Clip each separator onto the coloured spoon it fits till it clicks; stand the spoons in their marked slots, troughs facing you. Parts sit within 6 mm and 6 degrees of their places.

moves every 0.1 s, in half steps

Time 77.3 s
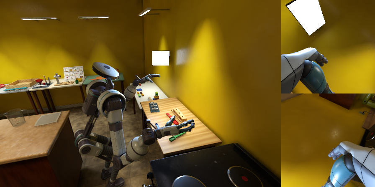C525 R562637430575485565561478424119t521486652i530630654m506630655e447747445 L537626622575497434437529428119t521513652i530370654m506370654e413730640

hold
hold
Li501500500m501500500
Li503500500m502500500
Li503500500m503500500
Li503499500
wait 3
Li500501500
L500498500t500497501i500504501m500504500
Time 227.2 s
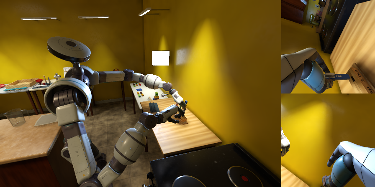C525 R558633429566570527565429527019t521531653i523586655m508555593e430678349 L595670522560580509477506597004t522459653i524425654m509444578e461603593

L500500500
L500502500e502496501
L499510506499500502500t501487496i502513496e502500501
L498518510498500505500t501488497i502511497
L498518510t501489497
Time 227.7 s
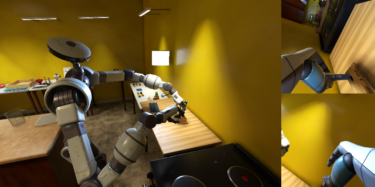C525 R558633429566570527565429527019t521531653i523586655m508555593e430679349 L595671523559581508477507597004t522459653i524425655m509444578e461604593

L502510505t501490497i501510497
L506504501t501491497i501509497
L504504500t501492498
L504506500i501508498
L507508503t501490497i501510497
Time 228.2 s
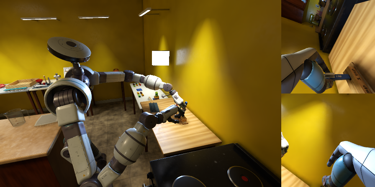C525 R558633429566570527565429527019t521531653i523586655m508555593e430679349 L596673524558581508477507597005t522459653i524425654m509444578e461605592

L508508501t502488497i502511497
L505510502
L500506500t502489497
L494506499501500498500t501490497i501510497
L492506499502500495500t501491497
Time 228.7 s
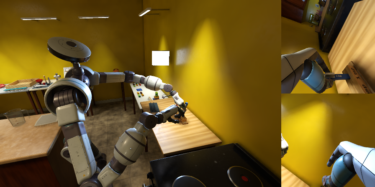C525 R558633429566570527565429527019t521531653i523586655m508555593e430679349 L596675524558581508477507597004t522459653i524424655m509444578e461607591

L492508499503500493500t501491498
L494506499501500494500i501509498
Li502510497
hold
Lt501493498i501508498
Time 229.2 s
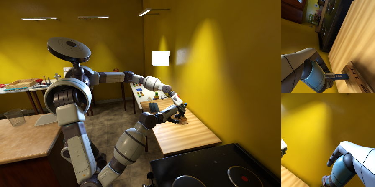C525 R558633429566570527565429527019t521531653i523586655m508555593e430679349 L595676524561578509477507597004t522459653i524425655m509444578e460607593

Lt501494498i501506498
L496502498502500496500i500505499m500500501
L489506500503500488500t500495499
L485514500504502486500t501493498i501507498
L487522501503502488500e488504512
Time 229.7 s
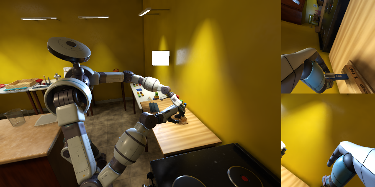C525 R558633429566570527565429527019t521531653i523586655m508555593e430679349 L594677524566575510478506597005t522459653i524424655m509444579e458608595

L492526499501500492500i501507498
L496524498501500494500
L498522499t500497499i500503499
L500514500t499500500i501500500
L500506500t500501500i500499500
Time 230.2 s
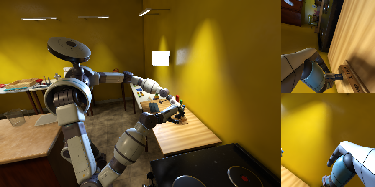C525 R558633429566570527565429527019t521531653i523586655m508555593e430679349 L593683524569571510479507597006t522460653i524424655m509444579e457610595

hold
Lt500501500i499499500
Lt501501500i500499500
Lt500505500i499495500m500500501
Lt500506500i499494500m500500502
Lm500503506
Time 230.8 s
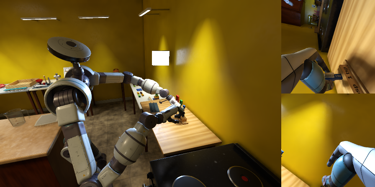C525 R558633429566570527565429527019t521531653i523586655m508555593e430678349 L593683524569572510479507597013t522465653i523419655m509444580e457610595

Lm500502510
hold
L498498499t500501500m500499505
L487484499m500500503
L476466496t500502500i500499500m500500503
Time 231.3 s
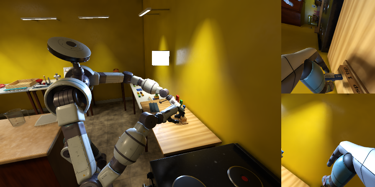C525 R558633429566570527565429527019t521531653i523586655m508555593e430679349 L592682524569572510479507597016t522467653i523416655m509446590e456609596

L463442495t500505500i500496500
L455428493t500508500i499493499e479432537
L449414492t500510500i499490499e474430539
L449406492t500511500i499489500e470438537
L451402491t500511500i499489500e467448536
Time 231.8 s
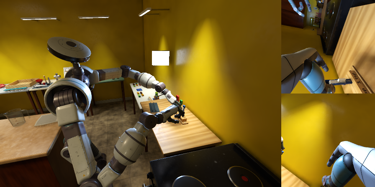C525 R558633429566570527565429527019t521531653i523586655m508555593e430678349 L581663522570571510478507597032t522478653i522405654m509446593e450594605

L456406491t500509500i500491500e469454530
L464426493i500495500e475464522
L476446496e483474514
L487474499
hold
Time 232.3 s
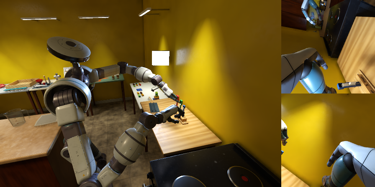C525 R558633429566570527565429527019t521531653i523586655m508555593e430678349 L573647521569571510479507597045t522487653i521397655m509446593e445586610

hold
hold
hold
hold
hold
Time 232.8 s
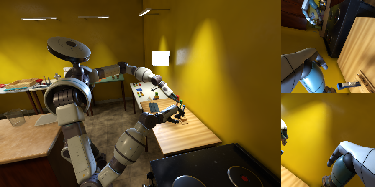C525 R558633429566570527565429527019t521531653i523586655m508555593e430678349 L573647521569571510479507597045t522487653i521397655m509446593e445586610

hold
hold
hold
hold
hold
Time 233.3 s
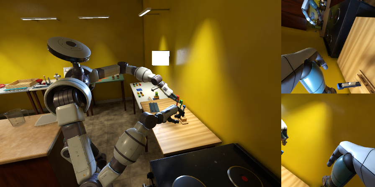C525 R558633429566570527565429527019t521531653i523586655m508555593e430678349 L573647521569571510479507597045t522487653i521397655m509446593e445586610

hold
hold
hold
hold
hold
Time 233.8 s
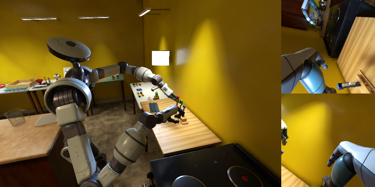C525 R558633429566570527565429527019t521531653i523586655m508555593e430678349 L573647521569571510479507597045t522487653i521397655m509446593e445586610

done
